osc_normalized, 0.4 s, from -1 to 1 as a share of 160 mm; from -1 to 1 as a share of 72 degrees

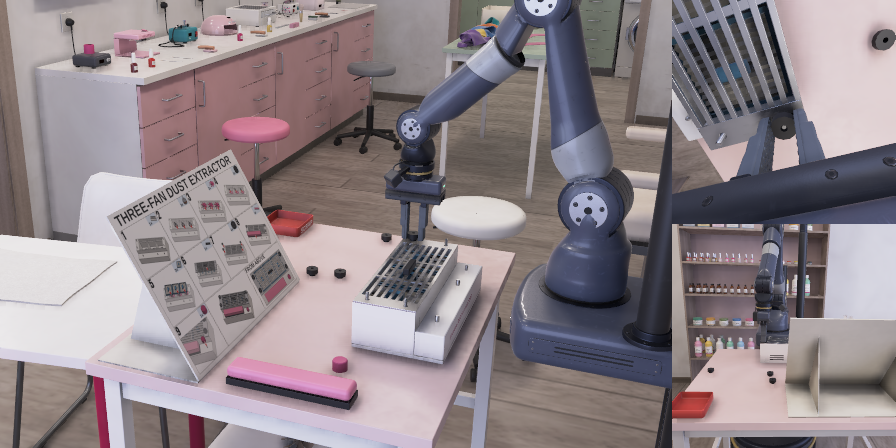R 403 -47 109, 0 -1 -100, 100 1 0, 22. Base. Camera -3 1469 718, 33 -87 -35, -93 -36 2

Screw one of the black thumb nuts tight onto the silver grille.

[0.002, 0.000, -0.001, 0.003, -0.006, -0.669, 0.75, 0.000, 0.000, 0.000]
